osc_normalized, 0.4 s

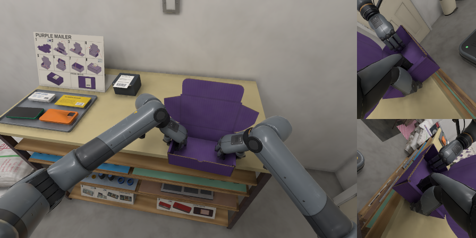R 529 -122 881, 25 -17 -95, 11 98 -14, 26, tips 17 29 123, 26 72 125, 6 71 124, -14 68 121. L 549 94 871, 15 10 -98, 9 99 11, 4, tips 17 -34 123, 24 -54 124, 6 -54 125, -13 -53 121. Base. Camera 131 13 1444, 70 11 -70, 15 -99 0

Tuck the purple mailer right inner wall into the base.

[-0.003, 0.000, 0.005, 0.111, -0.046, 0.004, 0.52, 0.000, 0.000, 0.000, 0.000, 0.000, 0.000, 0.000, 0.000, 0.000, 0.000, 0.000, 0.000, 0.000, 0.000, 0.000, 0.000, 0.000, 0.000, 1.00, 0.000, 0.000, 0.000, 0.000, 0.000, 0.000, 0.000, 0.000, 0.000, 0.000, 0.000, 0.000, 0.000, 0.000, 0.000]
